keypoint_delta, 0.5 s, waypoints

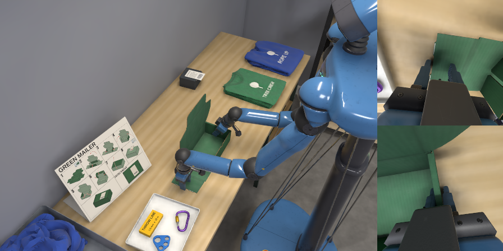R 163 1424 1416, -37 88 28, 46 -9 88, 17. L -6 1434 1069, 4 100 7, 46 -9 89, 42. Base. Camera 2230, 0 70 72, 100 -1 0

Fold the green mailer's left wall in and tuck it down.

R502513496500497513496496504 L503497507498500500498499500 B500500500
